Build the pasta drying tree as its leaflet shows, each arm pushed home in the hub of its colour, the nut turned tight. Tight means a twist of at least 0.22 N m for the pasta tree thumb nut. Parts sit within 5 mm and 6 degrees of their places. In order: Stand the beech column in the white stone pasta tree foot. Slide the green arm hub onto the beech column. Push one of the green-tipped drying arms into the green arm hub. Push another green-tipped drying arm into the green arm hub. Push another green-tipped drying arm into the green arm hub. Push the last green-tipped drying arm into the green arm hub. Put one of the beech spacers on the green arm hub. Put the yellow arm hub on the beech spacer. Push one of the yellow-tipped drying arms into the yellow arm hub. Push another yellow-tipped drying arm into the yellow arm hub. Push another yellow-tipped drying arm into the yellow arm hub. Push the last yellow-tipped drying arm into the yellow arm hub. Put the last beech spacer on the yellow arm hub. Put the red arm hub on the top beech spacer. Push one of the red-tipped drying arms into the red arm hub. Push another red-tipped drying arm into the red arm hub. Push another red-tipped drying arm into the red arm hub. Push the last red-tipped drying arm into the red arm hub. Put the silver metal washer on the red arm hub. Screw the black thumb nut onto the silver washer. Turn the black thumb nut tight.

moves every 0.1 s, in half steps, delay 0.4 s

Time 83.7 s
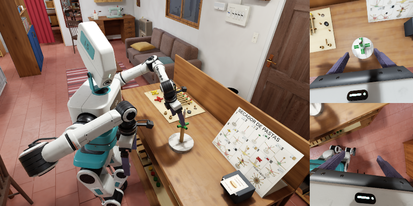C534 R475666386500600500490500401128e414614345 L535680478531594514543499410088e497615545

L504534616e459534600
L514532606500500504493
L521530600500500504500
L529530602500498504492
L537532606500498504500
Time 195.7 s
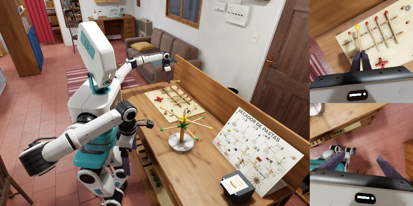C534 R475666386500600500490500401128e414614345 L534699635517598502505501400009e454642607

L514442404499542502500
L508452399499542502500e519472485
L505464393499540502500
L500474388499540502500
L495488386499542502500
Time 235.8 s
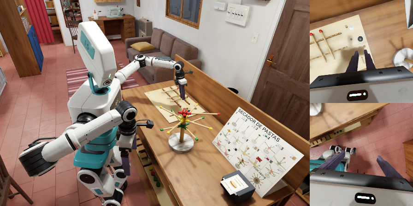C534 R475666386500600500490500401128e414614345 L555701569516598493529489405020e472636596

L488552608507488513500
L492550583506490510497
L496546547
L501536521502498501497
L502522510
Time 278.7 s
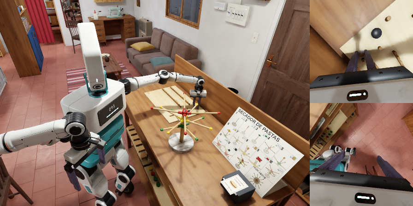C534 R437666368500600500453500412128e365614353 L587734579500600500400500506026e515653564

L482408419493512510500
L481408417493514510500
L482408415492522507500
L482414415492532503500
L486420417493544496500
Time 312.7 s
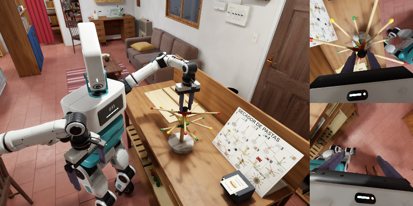C534 R437666368500600500453500412128e365614353 L545664478500600500413500450043e513611543

L500500500500390500500
L500500500498392499500e487480496
L500500500498392499500
L500498500498392499500e496492500
L500500500500390500500
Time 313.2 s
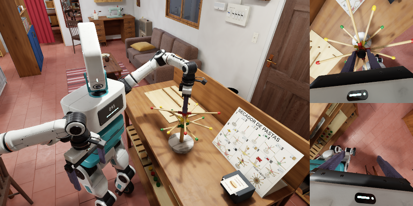C534 R437666368500600500453500412128e365614353 L546664478500600501501501400043e510606543

L500502500500390500500e500502500
L500500500498392499500
L500500500498400499500
L500498500500438500500
L500500500501478498500
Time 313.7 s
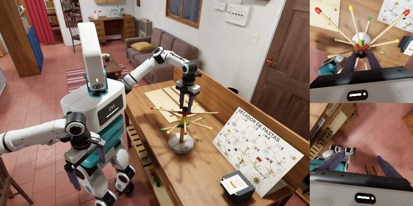C534 R437666368500600500453500412128e365614353 L545664478500600501592500461043e509604542

hold
hold
hold
hold
L500500500500500500495
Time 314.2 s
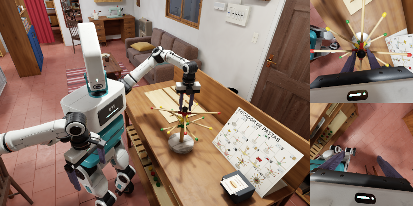C534 R437666368500600500453500412128e365614353 L545664478500600500600500509043e507603542

hold
L500500500500500500495
hold
L500500500500500500495
hold
L500500500500500500495
hold
L502500501500500500495
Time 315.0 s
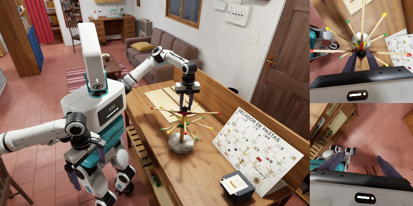C534 R437666368500600500453500412128e365614353 L545664478501600500600499509038e507603542

hold
L502500501500526500495
L502500501499570502504
L500500500501600503500e513516502
L500500500502608501500
L500500500502610501500
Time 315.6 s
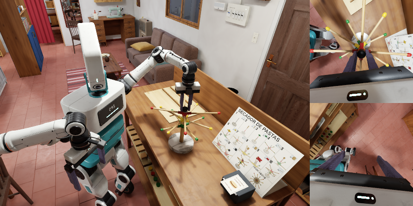C534 R437666368500600500453500412128e365614353 L545664478500600500600500493033e508603542

L500500500501610503500e511516501
L500500500501610503500
L500500500502610501500
L500500500502608501500e510514498
L500500500502608501500
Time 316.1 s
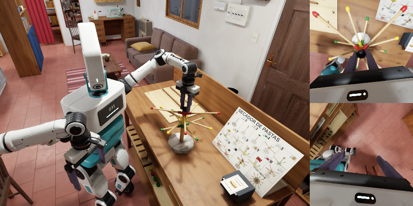C534 R437666368500600500453500412128e365614353 L545664478500600500544500410033e511608544

L499500502502610501500
L499500502502610501500e506510496
L499500502502610501500
L499500502503610499500
L499500502503608499500e508512497
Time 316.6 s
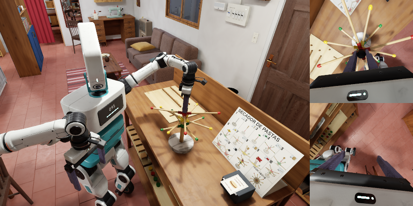C534 R437666368500600500453500412128e365614353 L545664477500600499443499418033e514613544

L499500502502608501500
L499500502502610501500e505510498
L499500502500610500500
L500500500500610500500
L502500501502610501500e505512498
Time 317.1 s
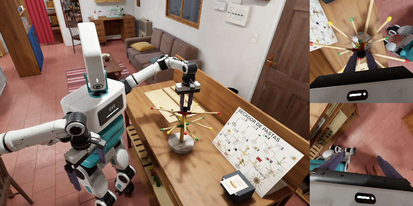C534 R437666368500600500453500412128e365614353 L545664477500600500400500498033e516617544

L502500501502608501500
L502500501502608501500e504506497
L502500501502610501500e496490500
L502500501502610501500
L502500501502608501500e504506497
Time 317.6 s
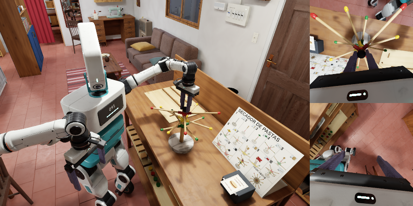C534 R437666368500600500453500412128e365614353 L545664478500600500449500586033e518621543

L502500501502608501500
L500500500500584500510
L501500498500540500500
hold
hold
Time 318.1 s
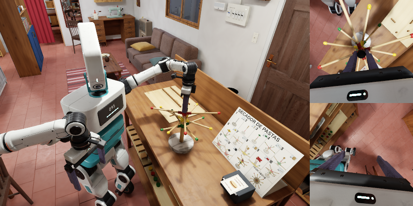C534 R437666368500600500453500412128e365614353 L545664478500600500549500587033e519621543

hold
hold
hold
hold
L500500500500452500500e495490502
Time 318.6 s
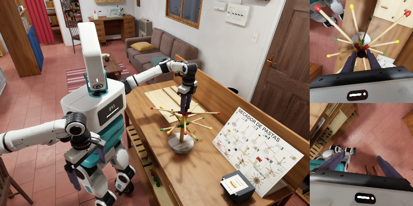C534 R437666368500600500453500412128e365614353 L545664478500600500564500577043e519622543

L500500500500406500500
L500500500498392499500e494486504
L500500500499390497500
L499500502500388500500
L500500500500388500500e493486501
L500500500500390500500
L500500500500390500500e493486501
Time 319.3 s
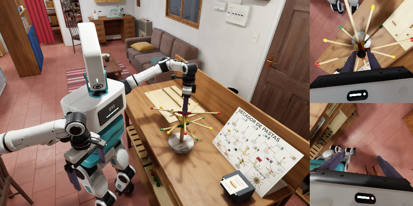C534 R437666368500600500453500412128e365614353 L545664478500600500502500600043e518619543

L500500500498390499500
L500498500499390497500e491484500
L500500500500388500500
L500500500500388500500e492484498
L500500500500390500500
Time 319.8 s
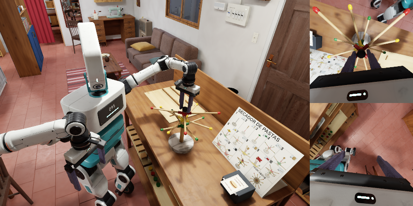C534 R437666368500600500453500412128e365614353 L545664478500600500408500540043e516616544

L500500500498390499500
L500500500498390499500e489484499
L500500500500390500500
L500498500500390500500e488480496
L500500500500390500500
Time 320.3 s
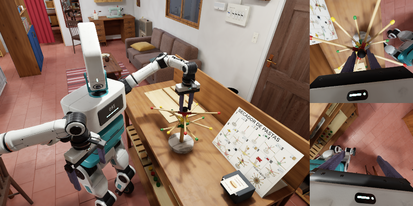C534 R437666368500600500453500412128e365614353 L545664478500600500415500447043e514612544

L499500502498388499500
L500500500498388499500e487480500
L500500500500390500500
L500500500501396498500
L500500500498418499500
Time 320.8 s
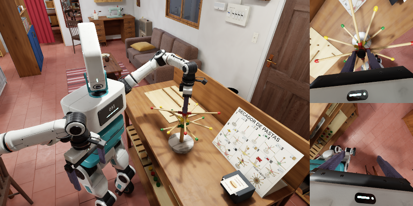C534 R437666368500600500453500412128e365614353 L545664478500600501506501400043e511607543

L500500500498446499500e501504503
L500500500500472500500
L500500500500488500500
hold
hold
